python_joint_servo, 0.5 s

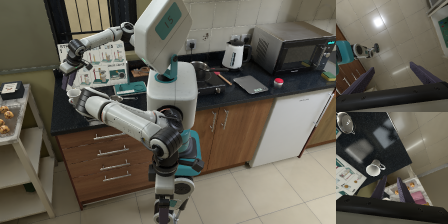R joints 121 28 -110 85 -86 79 -103, 601 -176 1133, 42 -12 -90, 38 92 5, 37. L joints 125 14 55 118 49 93 36, 56 521 1172, 0 0 -100, 0 100 0, 128. Torso joints 397. Base. Camera 55 937 1850, 0 -79 -62, -100 -2 3
right.servo_j([2.120, 0.492, -1.920, 1.486, -1.507, 1.386, -1.791])
right.gripper.move(0.037)
left.servo_j([2.177, 0.243, 0.960, 2.058, 0.853, 1.629, 0.632])
left.gripper.move(0.128)
torso.move(0.397)
base.move(0.000, 0.000, 0.000)

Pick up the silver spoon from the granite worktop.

right.servo_j([2.220, 0.832, -1.988, 1.890, -1.504, 1.429, -1.037])
right.gripper.move(0.034)
